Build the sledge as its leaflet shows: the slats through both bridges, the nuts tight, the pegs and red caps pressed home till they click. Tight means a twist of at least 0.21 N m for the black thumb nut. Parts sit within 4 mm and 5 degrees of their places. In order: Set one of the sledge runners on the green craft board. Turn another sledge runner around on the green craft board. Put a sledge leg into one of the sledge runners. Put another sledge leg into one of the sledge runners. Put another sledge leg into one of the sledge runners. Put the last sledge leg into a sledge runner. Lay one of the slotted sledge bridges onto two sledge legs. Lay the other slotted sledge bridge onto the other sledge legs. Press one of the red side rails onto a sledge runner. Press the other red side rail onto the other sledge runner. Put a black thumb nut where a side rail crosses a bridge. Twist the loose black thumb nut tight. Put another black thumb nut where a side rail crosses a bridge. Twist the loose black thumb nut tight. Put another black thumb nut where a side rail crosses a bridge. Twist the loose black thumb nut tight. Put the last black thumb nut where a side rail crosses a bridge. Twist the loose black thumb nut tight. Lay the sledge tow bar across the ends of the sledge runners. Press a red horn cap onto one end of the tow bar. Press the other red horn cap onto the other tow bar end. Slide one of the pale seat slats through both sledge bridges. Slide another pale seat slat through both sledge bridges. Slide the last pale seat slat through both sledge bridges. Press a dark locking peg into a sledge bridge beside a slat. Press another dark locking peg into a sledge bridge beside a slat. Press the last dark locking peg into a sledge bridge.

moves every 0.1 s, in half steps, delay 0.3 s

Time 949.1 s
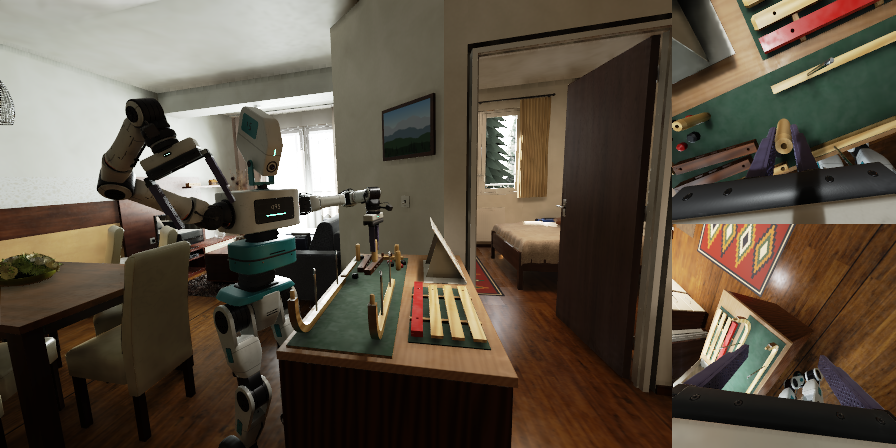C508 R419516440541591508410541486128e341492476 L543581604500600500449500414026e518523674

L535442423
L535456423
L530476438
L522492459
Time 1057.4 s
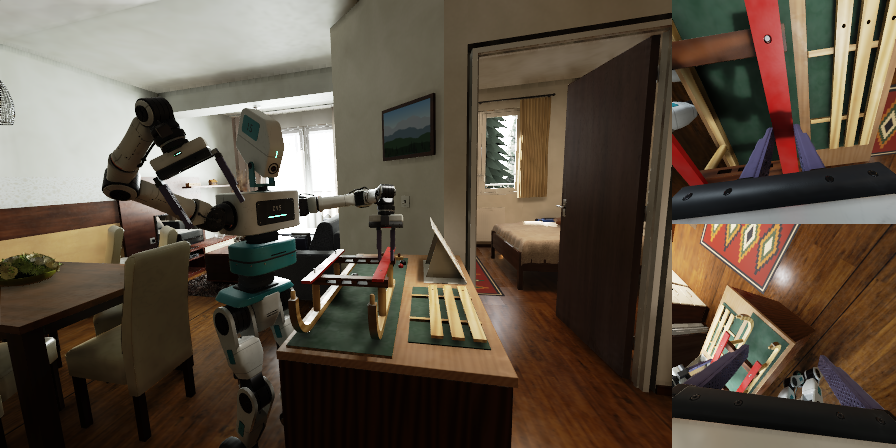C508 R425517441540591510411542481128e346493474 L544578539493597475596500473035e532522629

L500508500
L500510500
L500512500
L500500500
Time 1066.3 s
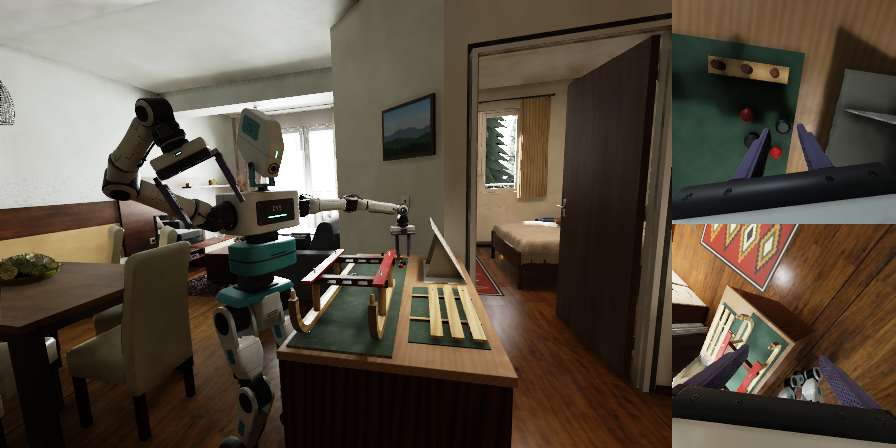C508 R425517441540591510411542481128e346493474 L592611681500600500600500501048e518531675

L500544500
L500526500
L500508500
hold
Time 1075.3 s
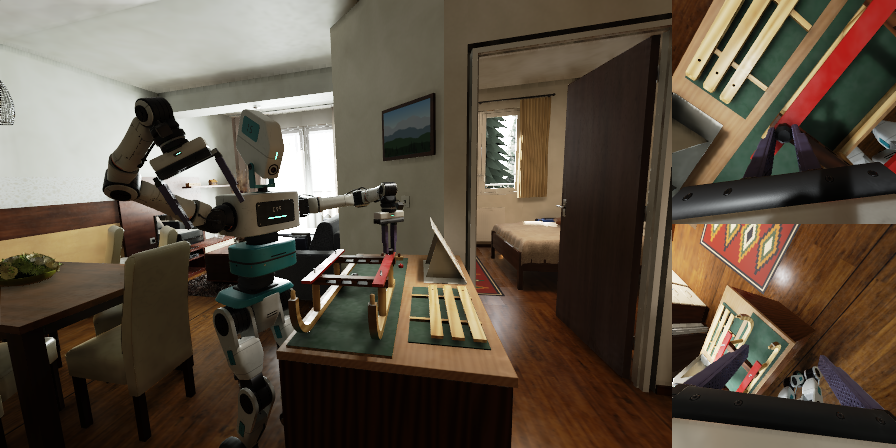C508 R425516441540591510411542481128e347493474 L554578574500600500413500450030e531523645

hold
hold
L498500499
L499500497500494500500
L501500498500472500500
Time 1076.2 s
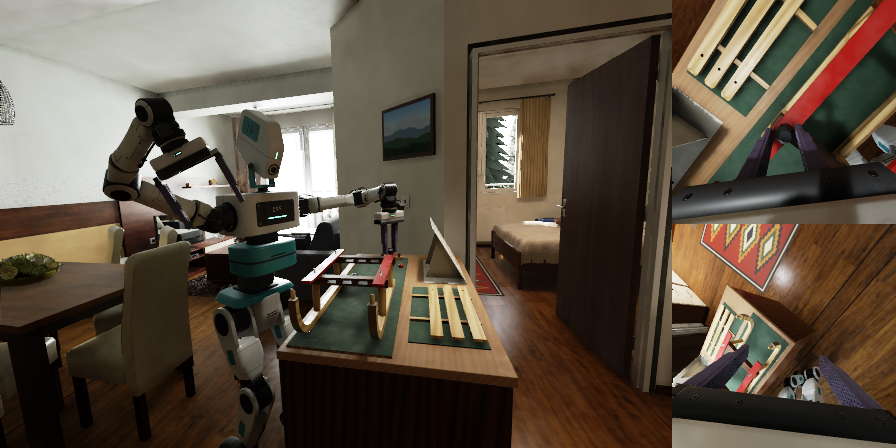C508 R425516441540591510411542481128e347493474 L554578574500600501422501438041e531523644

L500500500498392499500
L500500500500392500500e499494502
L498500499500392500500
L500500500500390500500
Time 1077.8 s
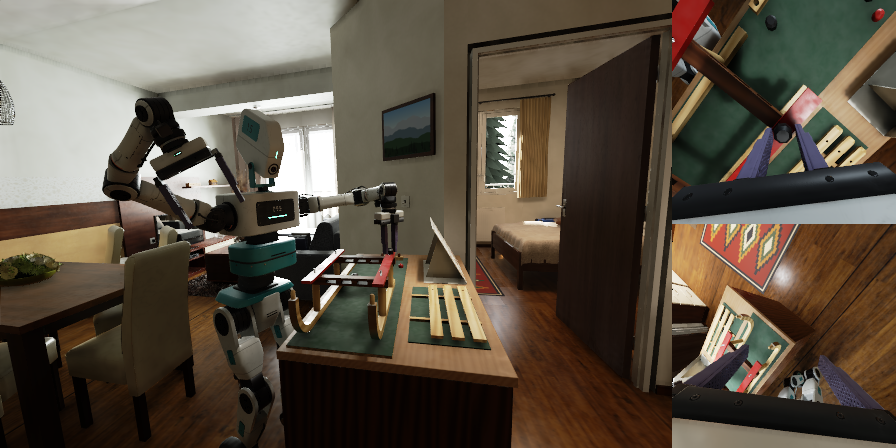C508 R425516441540591510411542481128e346493474 L554578574500600501577499564041e531521645

L500500500500392500500
L500498500501392498500
L500500500501390498500
L500500500500390500500
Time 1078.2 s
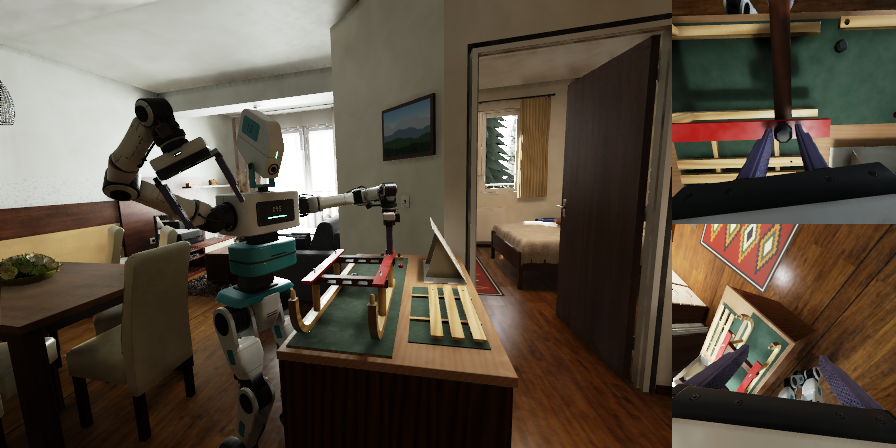C508 R425517441540591510411542481128e347494474 L554579574500600501495499600041e530520645

L500500500500394500500
L500500500500410500500
L500500500500432500500
L500500500500462500500
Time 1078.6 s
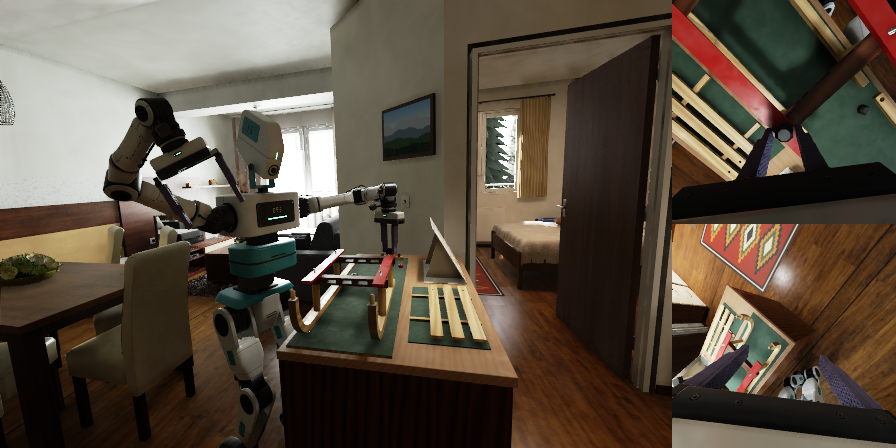C508 R425516441540591510411542481128e347494474 L554578574500600501429500571041e530520645

hold
hold
L500500500500500500460
hold
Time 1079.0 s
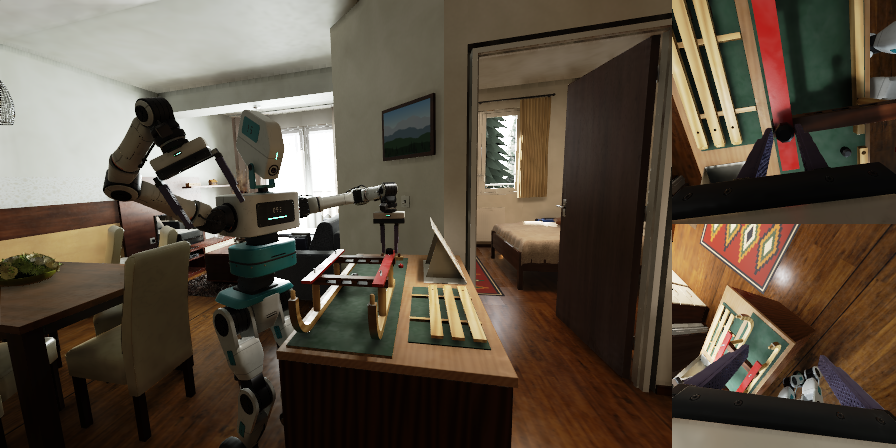C508 R425517441540591510411542481128e347494474 L554578574500600501403500526041e530520645

hold
hold
hold
hold
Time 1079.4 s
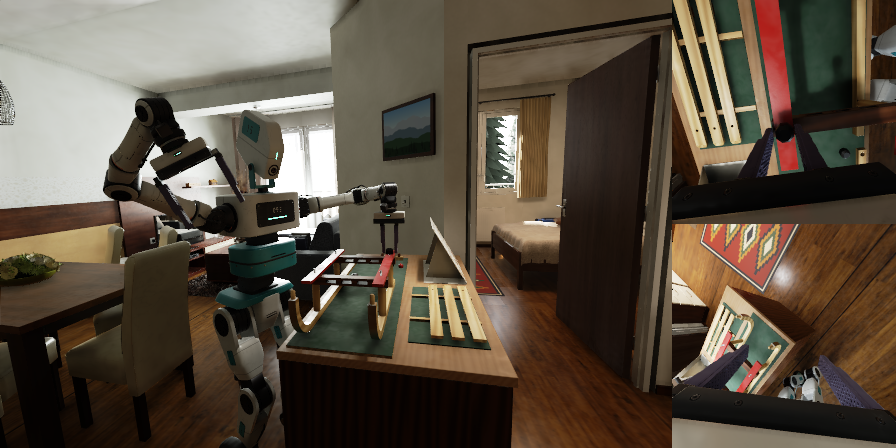C508 R425516441540591510411542481128e347494474 L554578574500600501403500525031e530520645

L500502500500504500500
L500502500500528500500
L500500500500556500500
L502500501500582500500e499496502
L500500500500600500500
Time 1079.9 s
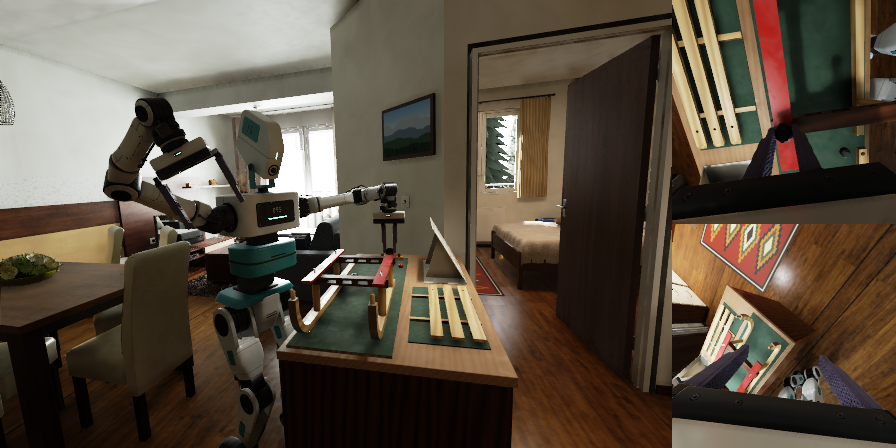C508 R425516441540591510411542481128e347494474 L554578574500600501406500534030e530520645

L500500500500606500500
L500500500500608500500
L499500502502608501500
L499500502502608501500
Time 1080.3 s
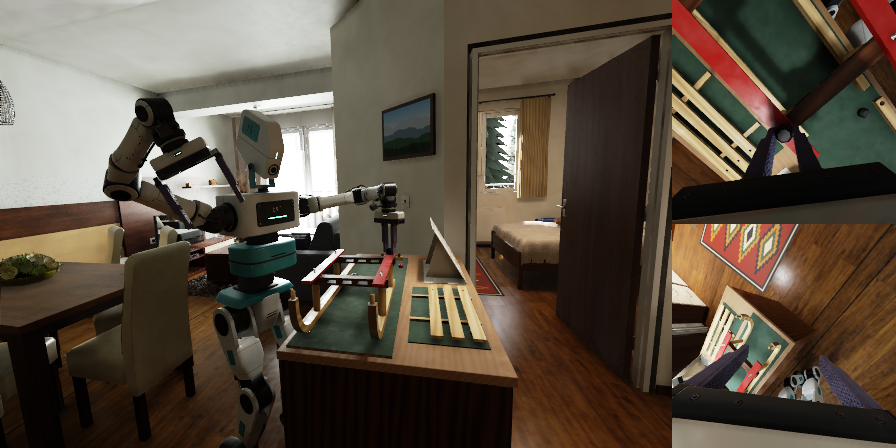C508 R425517441540591510411542481128e347493474 L554578574500600501442500582030e530520645

L499500502502610501500
L501500503502610501500e500498500
L501500503502608501500
L501500503502608501500
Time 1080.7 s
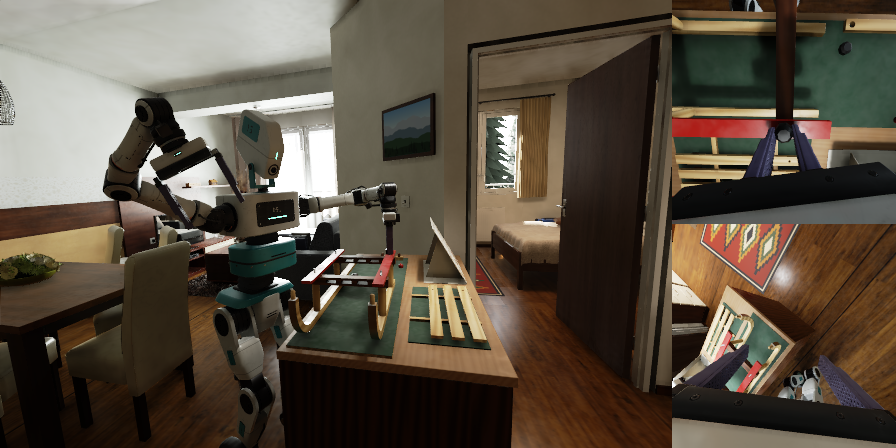C508 R425517441540591510411542481128e347493474 L554578574501600500521500598030e531521645

L501500503502608501500
L501500503503608499500
L501500503503608499500e501498496
L501500503503608499500
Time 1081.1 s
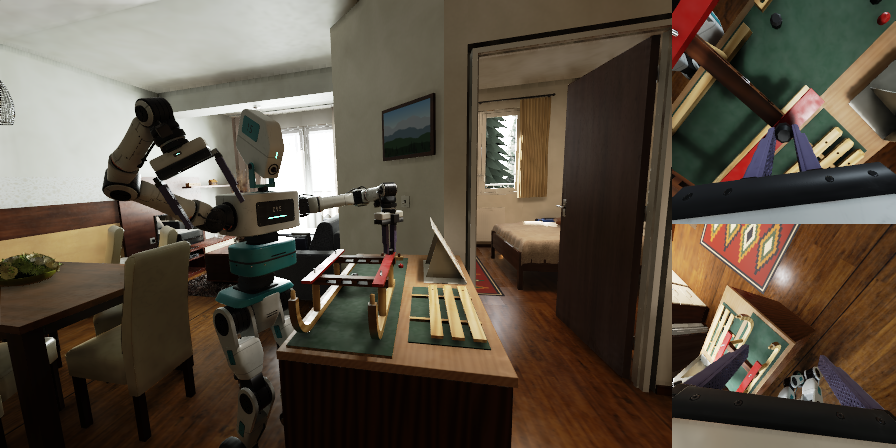C508 R425517441540591510411542481128e346493474 L554578574500600500587500550030e531521645

L501500503503608499500
L501500503503610499500
L503500503503610499500
L503500503503608499500
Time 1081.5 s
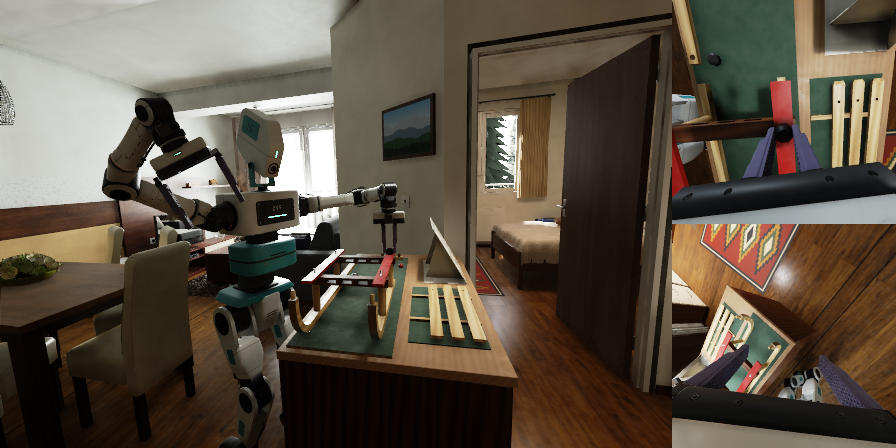C508 R425517441540591510411542481128e346493474 L554578574500600500592500460030e531522645

L503500503503608499500e499492497
L504500501503608499500
L504500501503608499500
L502500501501608498500
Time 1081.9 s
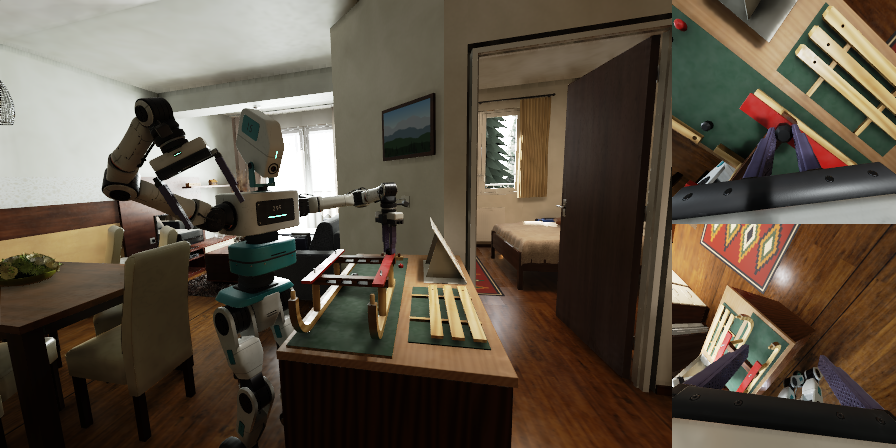C508 R425517441540591510411542481128e346493474 L554578574500600500542500409030e531523645

L502500501501608498500
L502498501501606498500
L502498501501590498500
L502498501501568498500
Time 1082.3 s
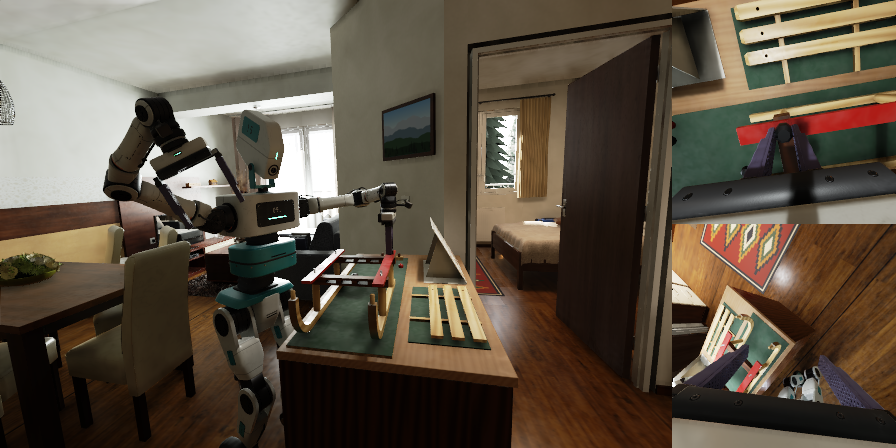C508 R425516441540591510411542481128e347493474 L554578574500600500461500408030e531523645

L502498501501538498500
L502498501501514498500
hold
hold
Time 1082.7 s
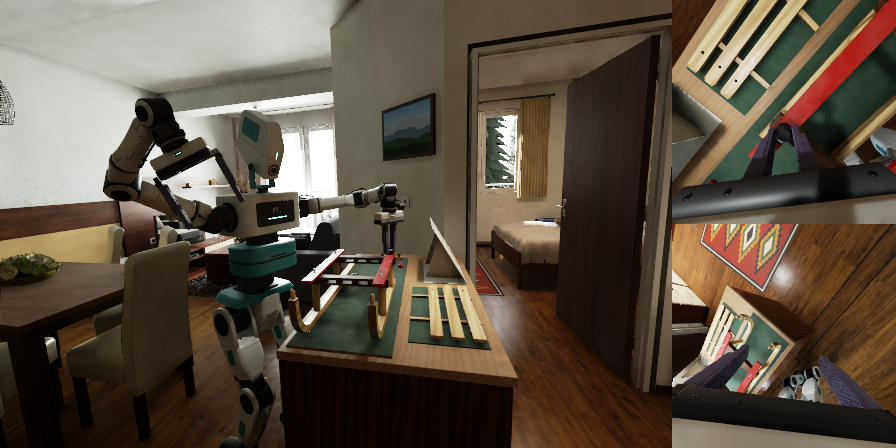C508 R425517441540591510411542481128e347494474 L554578574500600501416500446030e531524645

L500498500500498500511
hold
L500498500501500498500
hold
L500500500
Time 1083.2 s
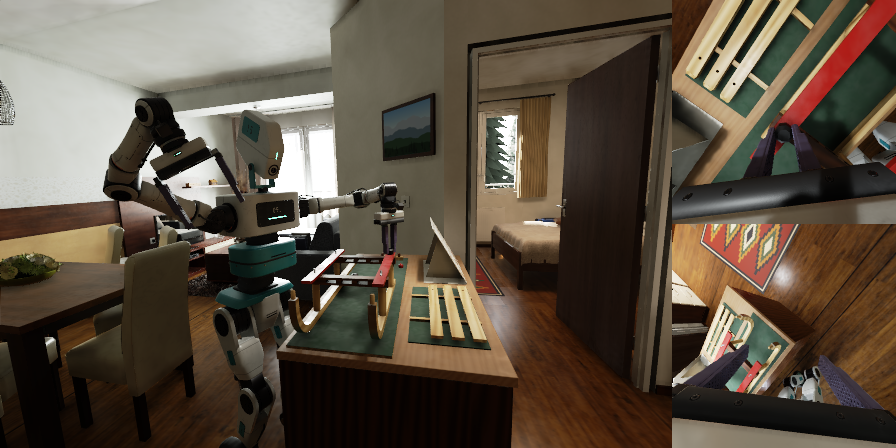C508 R425517441540591510411542481128e347494474 L554578574500600500414500448030e531524645

hold
L500502500500496500500
L500502500500472500500
L500500500500444500500e500494500
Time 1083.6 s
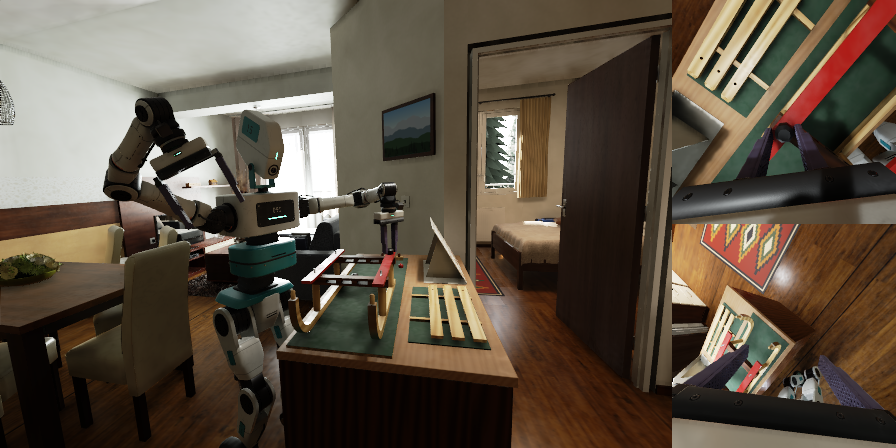C508 R425517441540591510411542481128e347494474 L554578574501600501414501448041e531523645

L500500500500418500500
L500500500500400500500
L500500500500394500500
L500500500500392500500
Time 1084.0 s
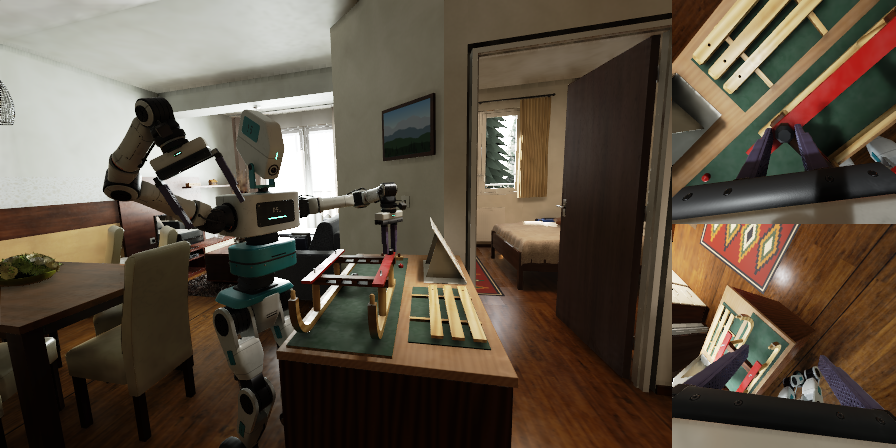C508 R425516441540591510411542481128e347493474 L554578574501600501433501425041e531523644

L500500500498390499500e499494502
L500500500499390497500
L500500500501392498500
L498500499500392500500
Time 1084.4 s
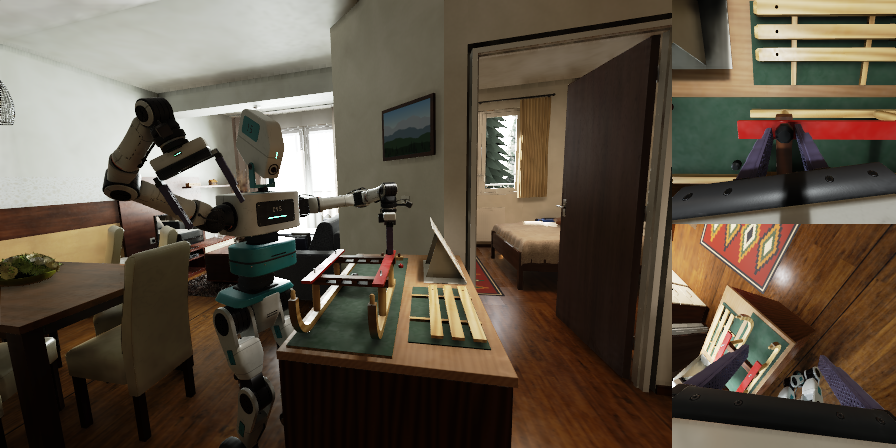C508 R425517441540591510411542481128e346493474 L554578575500600501498501400041e531523644

L500500500500392500500
L500500500500392500500e499494502
L500500500498392499500
L500498500499390497500
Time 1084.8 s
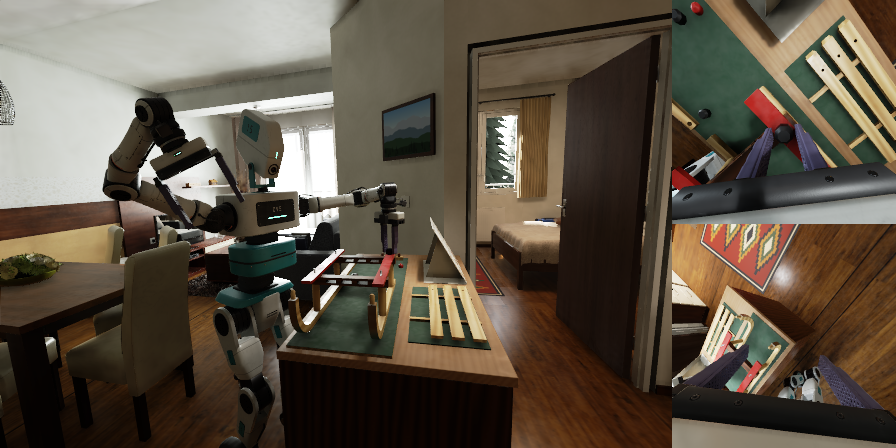C508 R425517441540591510411542481128e347493474 L554578574500600501573500431041e531522644

L500500500501390498500
L501500498500392500500
L500500500500392500500e497490501
L500500500501392498500
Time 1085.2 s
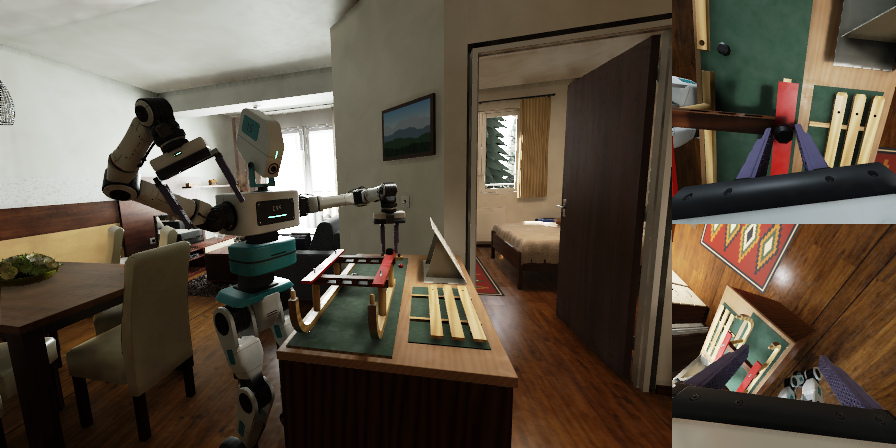C508 R425517441540591510411542481128e346493474 L554578575501600501598499518041e531522645

L500498500499392497500
L500498500498392499500
L500500500500390500500
L500502500500390500500
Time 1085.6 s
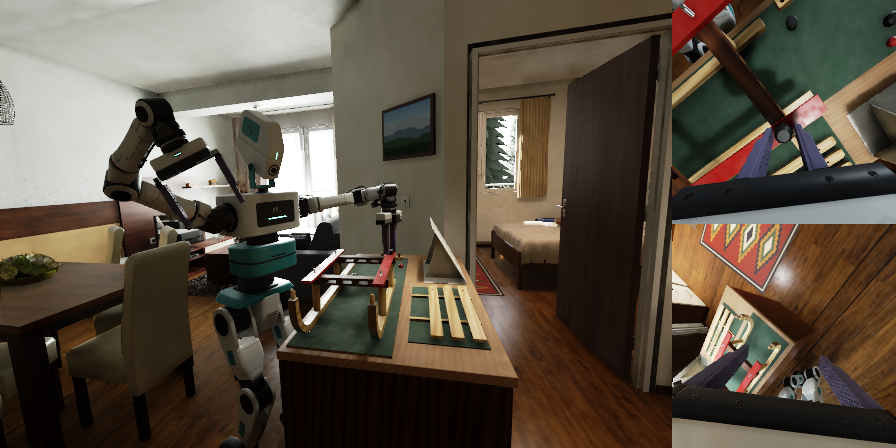C508 R425517441540591510411542481128e347494474 L554578574500600501561499579041e531520644

L500502500501392498500
L500500500501392498500
L500500500500392500500e500494500
L500500500500394500500
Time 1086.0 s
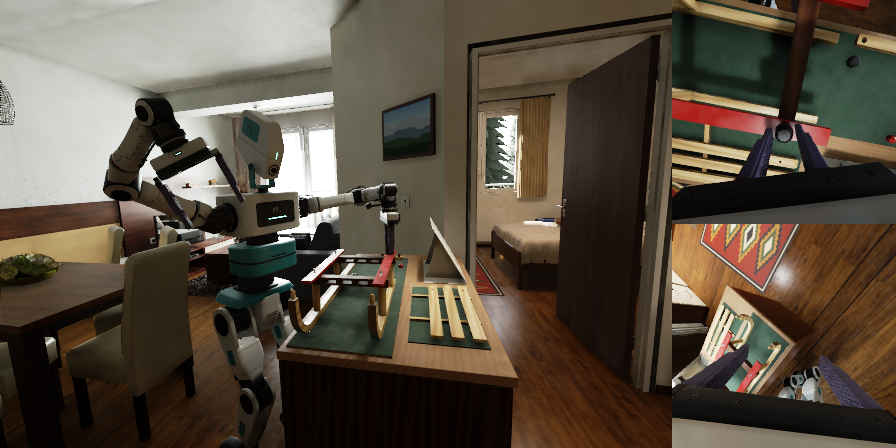C508 R425517441540591510411542481128e347494474 L554578574500600501483499598041e530520645

L500500500500410500500
L500500500500432500500
L500500500500462500500
L500500500500486500500
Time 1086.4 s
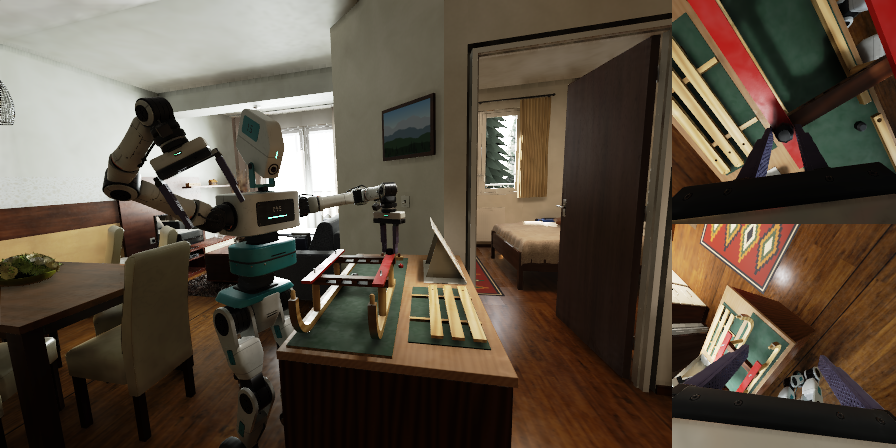C508 R425517441540591510411542481128e346493474 L554578574500600501412500547041e531520645

L500500500500498500500
hold
L500500500500502500460
hold
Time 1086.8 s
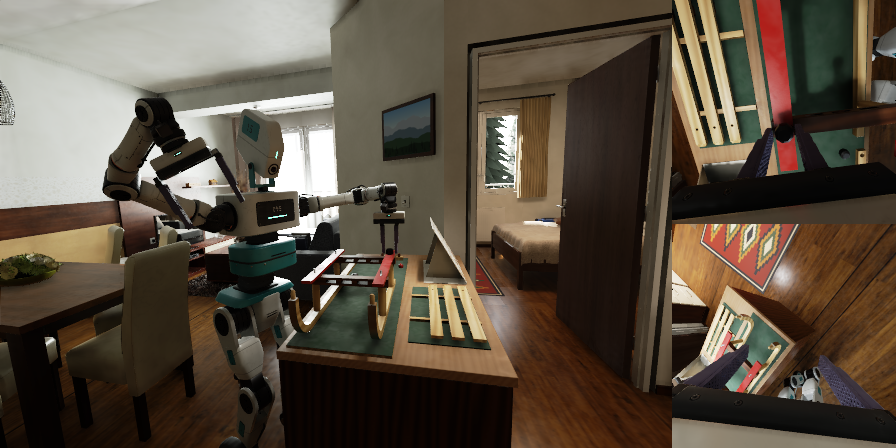C508 R425517441540591510411542481128e346493474 L554578574500600501403500524041e531520645

hold
hold
hold
hold
L500500500500504500500
